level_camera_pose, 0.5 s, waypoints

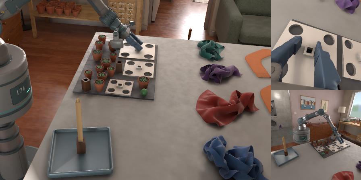R 66 791 1556, 74 67 -6, -8 -1 -100, 43. Base. Camera 1679, 3 57 82, 100 -5 0
R516698639574567494492499400043 B500500500

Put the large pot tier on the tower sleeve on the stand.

R516698639574567494492500400017
